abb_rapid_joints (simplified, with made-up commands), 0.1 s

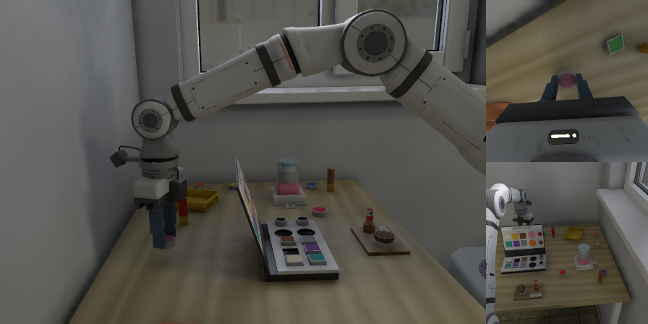R joints -2 46 68 0 66 14, 727 22 49, 0 0 -100, -20 -98 0, 35. Torso joints 324. Base. Camera 507 719 377, 10 -96 -25, -100 -9 -2
MoveAbsJ [-2.0,45.5,68.2,-0.2,66.0,13.6], v10, fine, tool0;
g_MoveTo 34.7;
Set_torso [324.1];
Set_base [0.0,0.0,0.0];

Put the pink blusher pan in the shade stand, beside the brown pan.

MoveAbsJ [-1.6,41.1,67.8,-0.2,70.9,17.4], v300, fine, tool0;
g_MoveTo 31.1;
